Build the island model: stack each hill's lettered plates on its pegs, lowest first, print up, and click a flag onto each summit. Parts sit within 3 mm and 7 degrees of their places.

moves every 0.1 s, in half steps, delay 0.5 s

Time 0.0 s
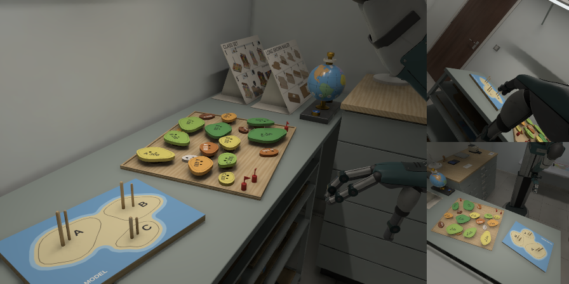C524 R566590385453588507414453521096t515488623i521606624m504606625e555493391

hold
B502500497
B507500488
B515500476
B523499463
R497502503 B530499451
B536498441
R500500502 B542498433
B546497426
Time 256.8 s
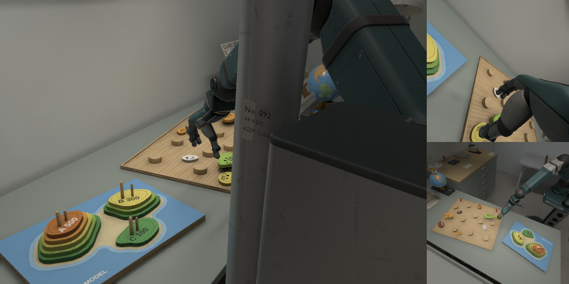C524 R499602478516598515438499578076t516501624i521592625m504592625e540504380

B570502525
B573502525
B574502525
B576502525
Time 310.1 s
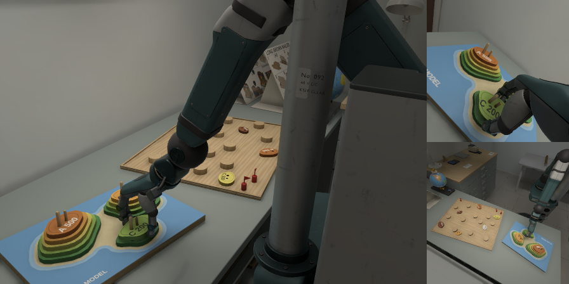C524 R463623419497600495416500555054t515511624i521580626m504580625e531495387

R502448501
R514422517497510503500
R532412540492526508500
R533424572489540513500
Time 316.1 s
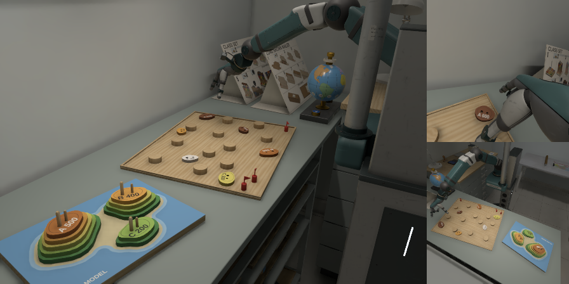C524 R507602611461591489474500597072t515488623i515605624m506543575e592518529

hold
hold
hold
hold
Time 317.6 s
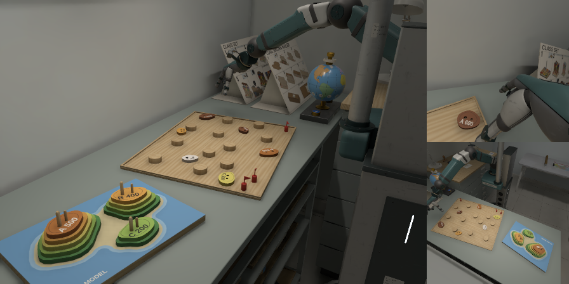C524 R512602621461591489474500597070t515489623i515604624m506543575e598518541

R471530490500496500500t500504500i500498500m500501500
R473530490500496500500t500508500i500493500m500500499
R475536491500496500500t500499500i500501500m500500501
R480540494
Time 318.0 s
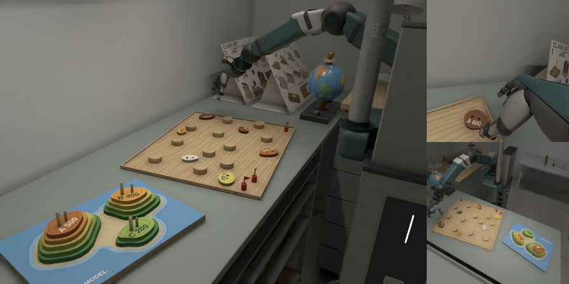C524 R506608619462592488471501596049t515502624i515589626m506543575e595524542

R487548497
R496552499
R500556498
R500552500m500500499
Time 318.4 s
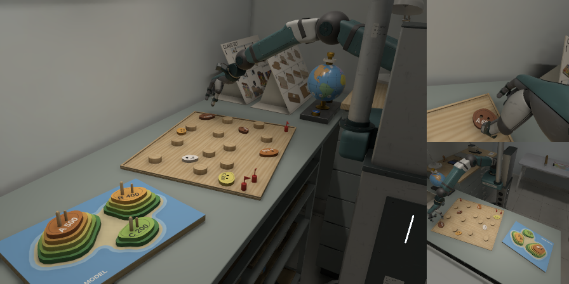C524 R500614617462592487468501595041t515509625i515585626m506544574e592530542

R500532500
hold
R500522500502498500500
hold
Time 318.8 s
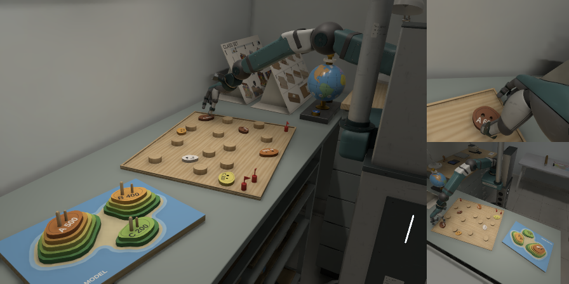C524 R498624616462592486468501595044t515507625i515587626m506544575e589538543

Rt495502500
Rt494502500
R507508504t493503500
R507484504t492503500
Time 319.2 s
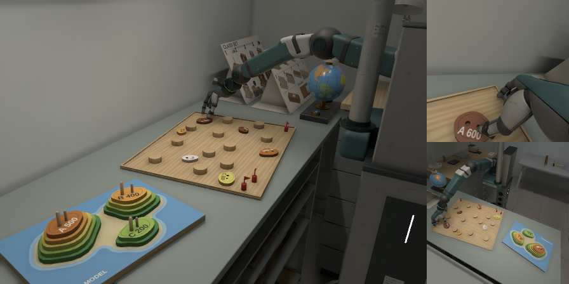C524 R498627616462591486468501595046t519505624i515587626m506544574e588542543

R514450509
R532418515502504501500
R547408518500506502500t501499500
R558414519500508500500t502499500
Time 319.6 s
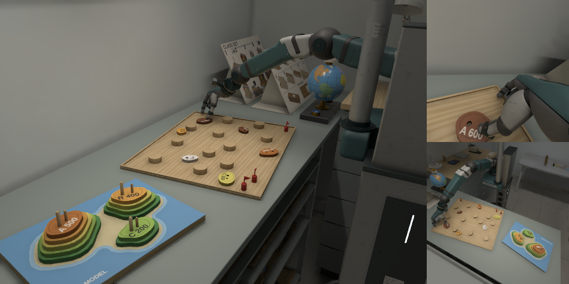C524 R497627615462591486467501595046t520505624i515587626m506544574e588542543

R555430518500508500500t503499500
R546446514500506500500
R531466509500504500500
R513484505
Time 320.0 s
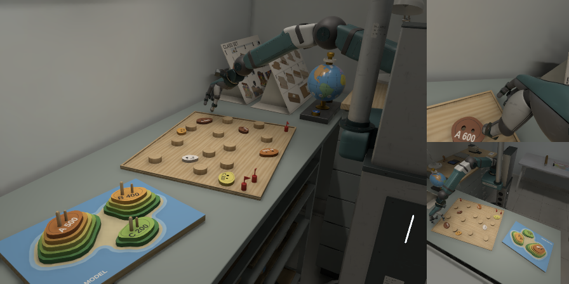C524 R501616617462591487469500595043t512507624i515587626m506544574e590534542

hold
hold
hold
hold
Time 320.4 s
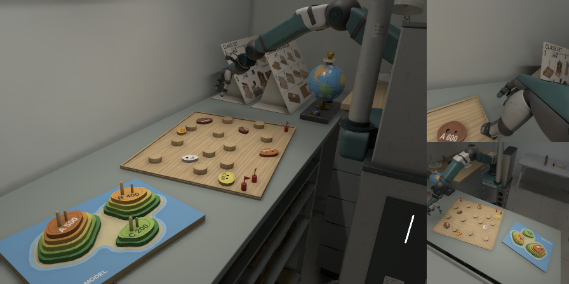C524 R511603621461591489474500596044t515506624i515587626m506544574e597520541

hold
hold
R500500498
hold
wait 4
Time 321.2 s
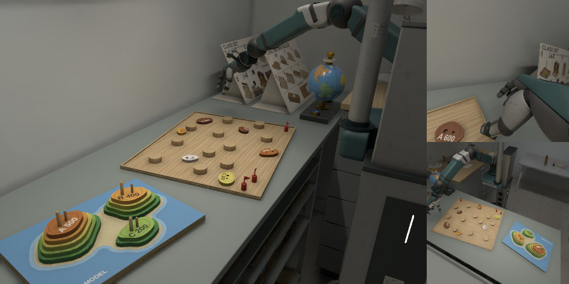C524 R512602621461591489474500597044t515506624i515587626m506544574e598518541

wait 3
R484498485506484488500
R469498470511466477500
R450498454518450469500
R445498447519444465500
R450498452516448470500
R463498463513460476500
R481500480507478488500
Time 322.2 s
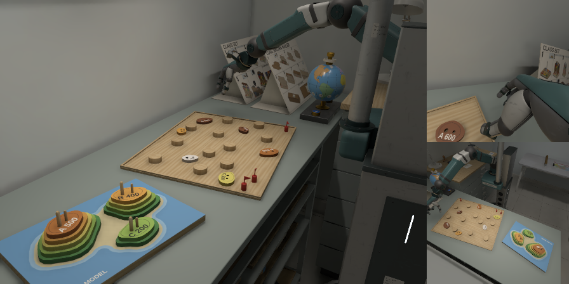C524 R511602620464592489471500596044t515506624i515587626m506544574e598519541

hold
hold
hold
R498498499500500500500
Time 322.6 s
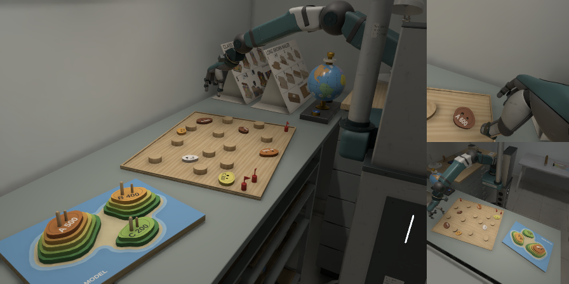C524 R502602610489599492438499579044t515506624i515587626m506544574e592524538

hold
R500500498
hold
hold
R492530492500498500500t500499500i500501500
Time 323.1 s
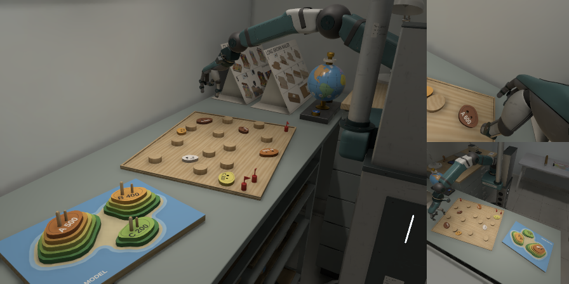C524 R500602608495600494431500572044t515506624i515587626m506544574e590525537

R482560484500496500500
R479580478500496500500
R481578482
R491572488500498500500
R495564495
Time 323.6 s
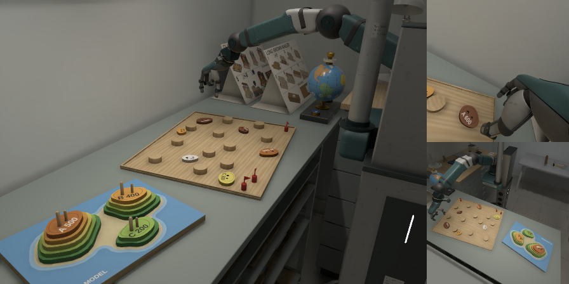C524 R500602608495600494431500572044t515506624i515587626m506544574e590525537

R498558499
R500552498
R501532498
hold
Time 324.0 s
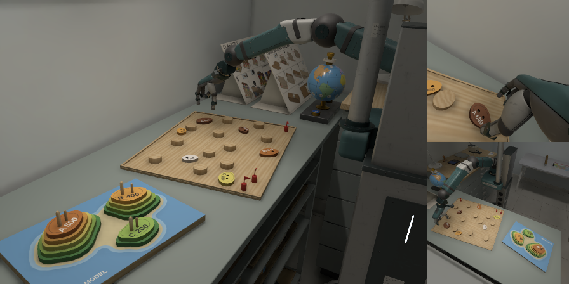C524 R496615604495600494429501570045t515506624i515588626m506544574e587533537

R502504500500500500500
hold
R500504498
Rt500507500i500495500
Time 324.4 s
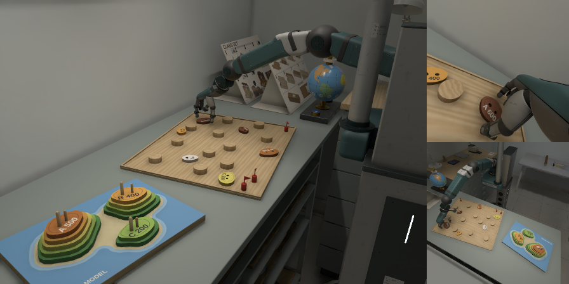C524 R495628603495600494429501570045t515506624i515588626m506544574e585541538

R502504500t500513500i500489500
R502504500
Rt500512500i500488500
Rt500510500i500488500
Rt500509500
R502506500t500504500i501492499
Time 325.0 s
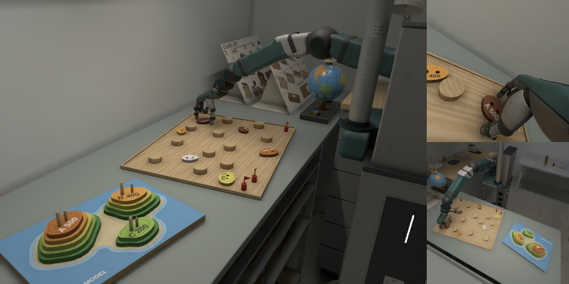C524 R495629603494600494429500570045t515506624i515588625m506544574e585541538

Rt501512498i502485497m500500497
Rt502519496i503479495
Rm500500497
Rt502522495i503478495m500500497
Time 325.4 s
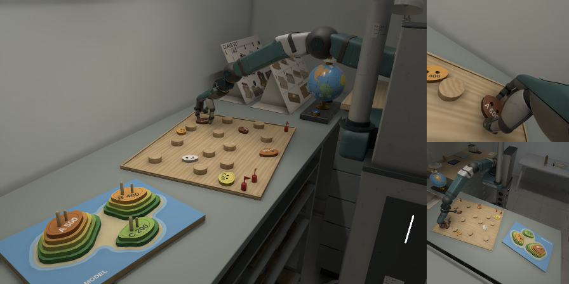C524 R495628603494600495429500570029t515517624i515578626m506544574e585541538

Rm500500497
Rm500500497
R502502500
R500482498m500500497
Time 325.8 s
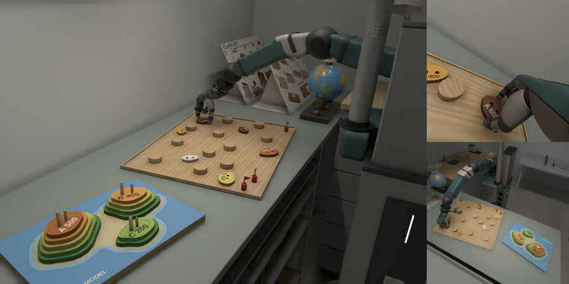C524 R495629603495600494429500570027t515518624i515575625m506544572e585541538

R499458494
R494440483500498500500
R488440466500494500500m500501497
R477450438500490500500
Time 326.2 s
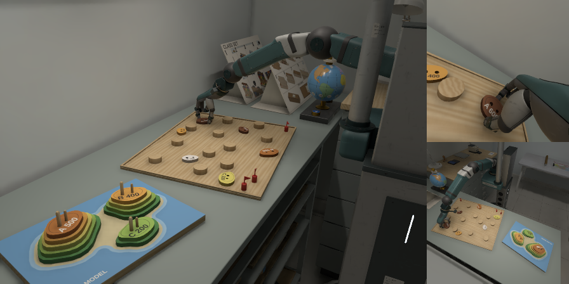C524 R495629604495600494429500570027t515518624i516575625m506544568e585541539

R467456411500486500500
R461458392500484500500
R457456385500482500500
R456456381500482500500
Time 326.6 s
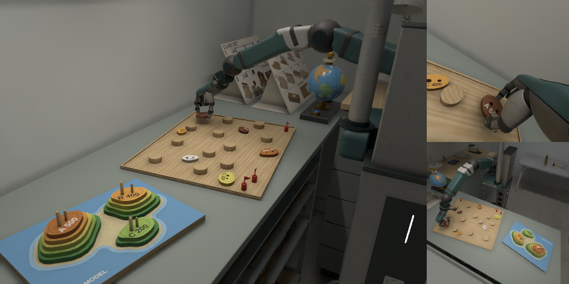C524 R495620601495600494428500569027t515518624i516575625m506544565e585536537

R456456381500482500500
R456458383498482500500
R461462392498484500500
R467470411500486500500
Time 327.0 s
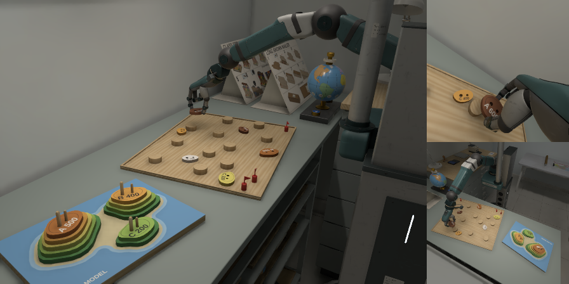C524 R488611583495600494421500562027t515518624i516575625m506545563e584525529

R474476434500488500500
R485486462
R494494483
hold
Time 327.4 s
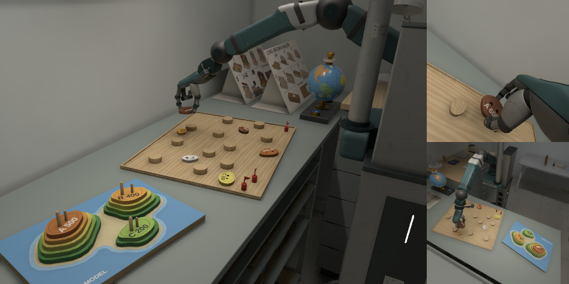C524 R480603560495600493414500551027t515518624i516575625m506545563e583517519

hold
R500500500 B500500502
B500500511
B500500529
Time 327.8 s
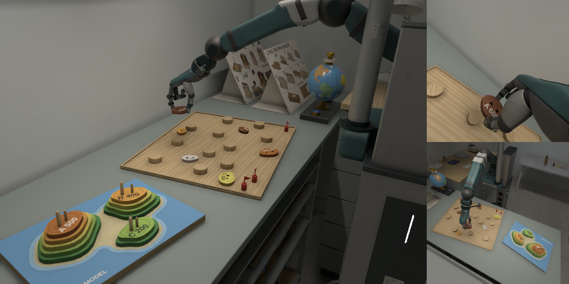C524 R476599549496600493411500546027t515518624i516575625m506545563e582514513

R500500498 B500500547
R499500496 B500500559
B500500559
R500498500 B500500550
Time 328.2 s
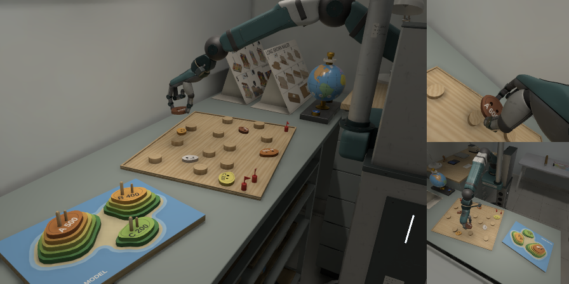C524 R476599548496600493411500545027t515518624i516575625m506545563e582514512

B500500533
R500500502t503522495 B499500513
R503500503 B493500496
B483500485
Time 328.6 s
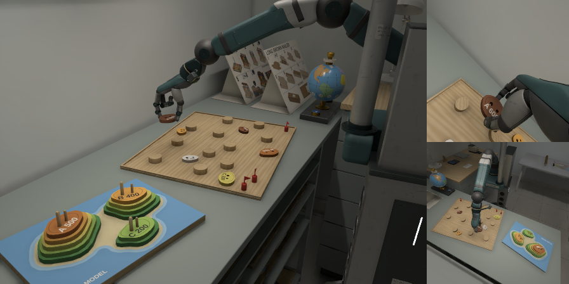C524 R467599524497600492406500533027t515518624i516575625m506545563e578514505

B470501477
R500500498 B459501470
B450502463
B443502458
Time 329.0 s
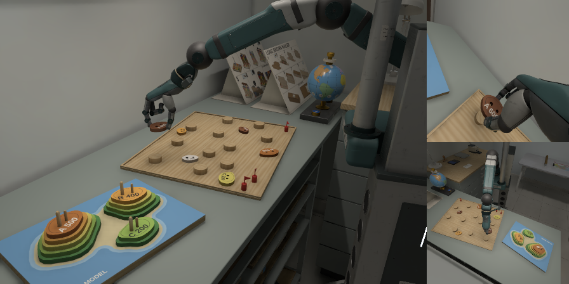C524 R463599510498600492403500525027t516518624i516575625m506545563e575514498

B436503453
B432503451
B429503448
R500498502 B429503448
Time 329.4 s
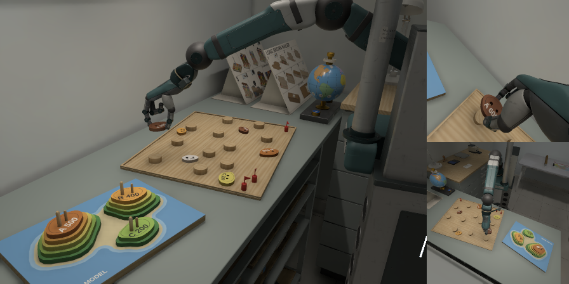C524 R463599510497600492405500532027t517518624i516575625m506545563e573514492

B431503449
B434503452
B440503457
R500500500 B448502462
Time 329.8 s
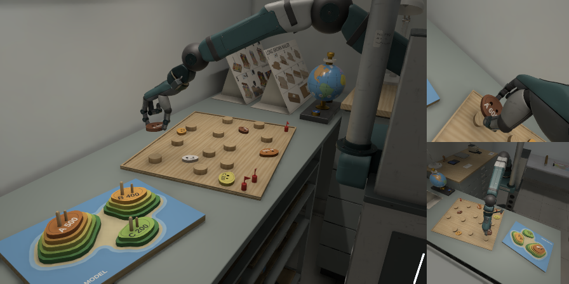C524 R461599510496600493410500545027t517518624i516575625m506545563e568514477

B457502469
B467501476
R500500500 B477501484
R500500498 B489501494
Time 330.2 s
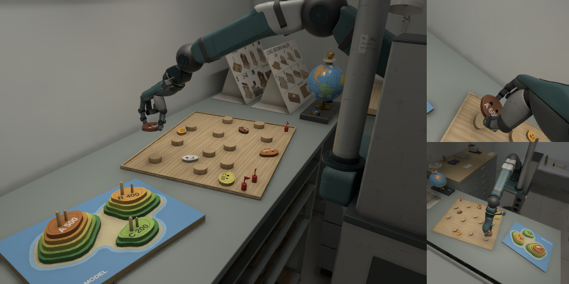C524 R458599509495600494418500557027t517518624i516575625m506545563e560514461

B497501504
B501501517
B501501531
R497500497 B500501546
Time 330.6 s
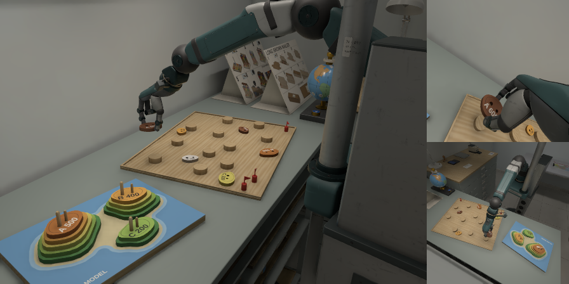C524 R457599509495600494423500563027t517518624i516575625m506545563e554514452

R499500496 B500501558
Rt500522495 B500501568
R500498498 B500501575
B500501578
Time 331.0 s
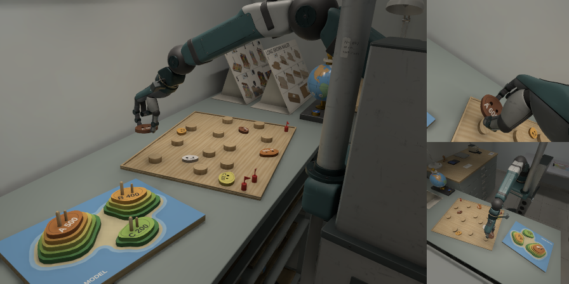C524 R453599504495600494421500562027t517518624i516575625m506545563e551514449

R500500498 B500501578
B499501575
B499501570
B499501561
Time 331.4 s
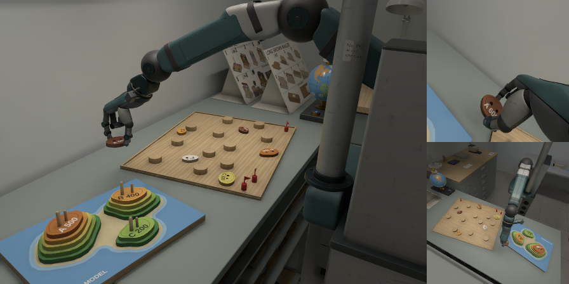C524 R437599477496600493412500548027t516518624i516575625m506545563e544514441

B500501550
R500498502 B500501536
R500498502 B500501521
hold
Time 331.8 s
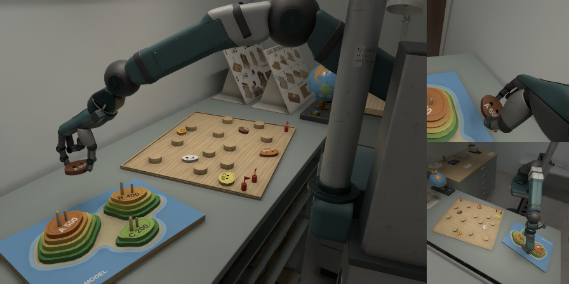C524 R424599439497600492404500527027t515518624i516575625m506545563e536514427

R501500504
Rt503521495
hold
hold
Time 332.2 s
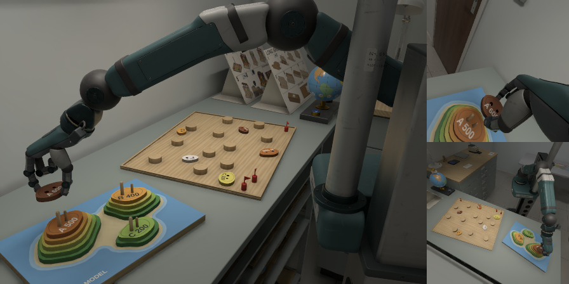C524 R420599415498600492401500514027t515518624i516575625m506545563e533514417

B500500500
hold
hold
hold
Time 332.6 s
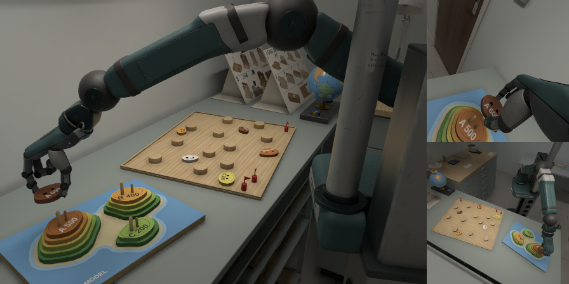C524 R420599415498600492401500514027t516518624i516575625m506545563e532514416

hold
R520508489502496500500
R538516479504492499500
R537522481504492499500
R520522489
R507526496501498498500
R503522497
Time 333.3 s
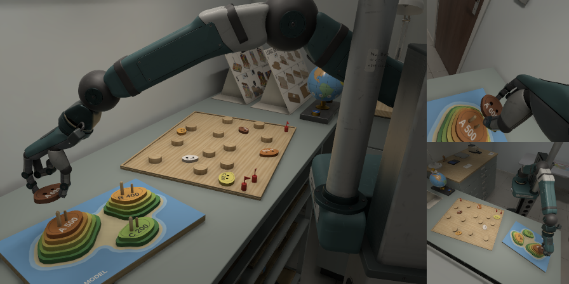C524 R420599415498600492401500514027t517518624i516575625m506545563e532514416

R502514500
hold
hold
R500498500
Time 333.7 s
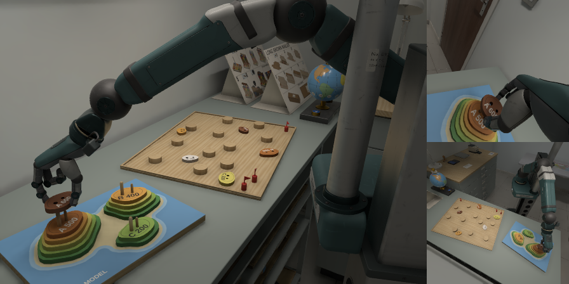C524 R426603412499600494400500510027t517518624i516575625m506545563e535511415

Rt500522495
hold
R500500500
R500506500500500502500
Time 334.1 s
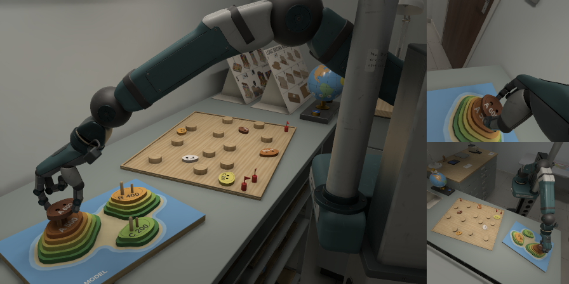C524 R427606412500600494400500509027t517518624i516575625m506545563e534512414

R500514500
R500518500
R500520500
R500524500
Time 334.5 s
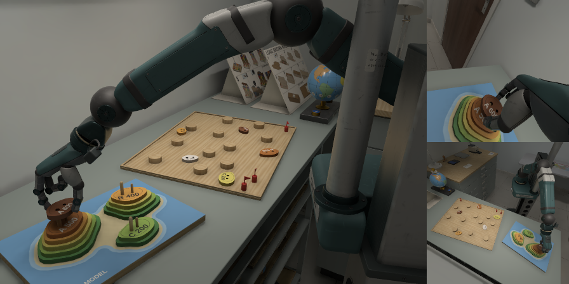C524 R427606412500600494400500509027t516518624i516575625m506545563e534512414

R500526500
R502518500
hold
hold
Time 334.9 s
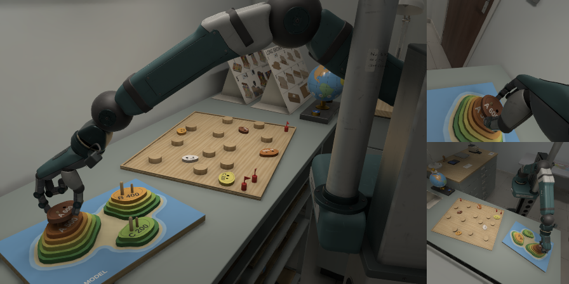C524 R427608412499600494400500509027t516518624i516575625m506545563e533513414

hold
hold
Rt502521495
R500498502
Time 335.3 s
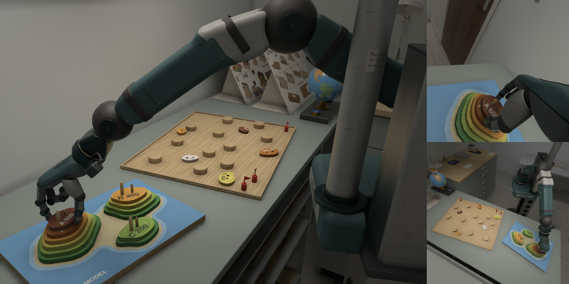C524 R427613412499600494400500509027t516518624i516575625m506545563e532515414

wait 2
Rt501517497i501484497
Rt500506499i500494499
Rt500499500i500501500
Rt500497500i501503500
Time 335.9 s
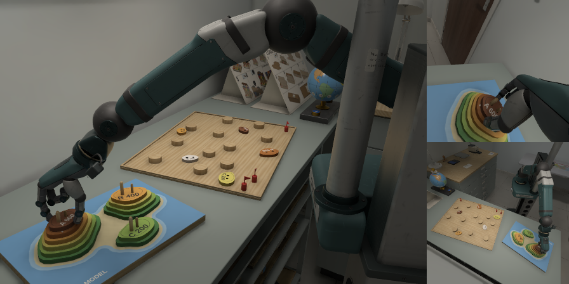C524 R427613412499600495400500509027t516518624i516575625m506545563e532515414

Rt500495500i501505500
Rt499489500i500510500m500499505
Rt499491500i499508500m500498507
Rt499495500m500498508
